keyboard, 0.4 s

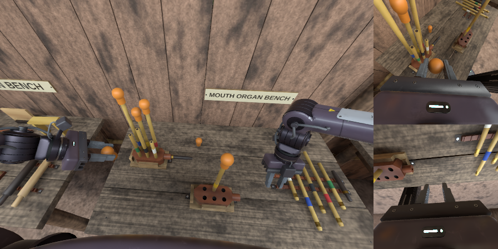R 320 553 189, -2 93 -37, 100 -1 -7, 33. L -259 436 254, 66 68 32, 44 0 -90, 36. Base. Camera 732, 0 76 65, 100 0 0

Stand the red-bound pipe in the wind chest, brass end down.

L> d12 r22 s20 e9 j1 x36
